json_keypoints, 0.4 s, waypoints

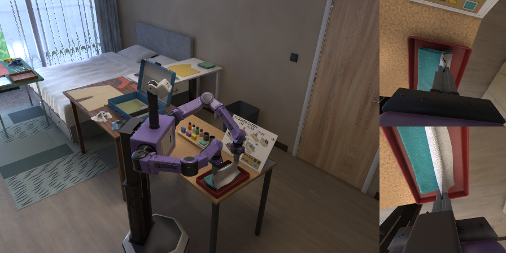R 437 56 954, 1 -1 -100, 84 -54 2, 4. L 551 230 956, 1 -1 -100, 84 -54 2, 4. Base. Camera 712 -1449 2207, -25 82 -51, 96 29 1
{"right": {"points": [435.7, 56.9, 1074.3, 427.2, 62.3, 954.1, 447.2, 49.4, 954.5]}, "left": {"points": [549.3, 231.6, 1075.9, 561.1, 223.9, 956.1, 540.8, 236.9, 955.7]}, "base": [0.0, 0.0, 0.000]}

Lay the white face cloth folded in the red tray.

{"right": {"points": [380.8, 92.2, 1033.9, 388.8, 86.8, 913.8, 405.3, 76.1, 917.1]}, "left": {"points": [495.4, 266.0, 1035.0, 519.6, 250.1, 918.1, 503.1, 260.8, 914.9]}}
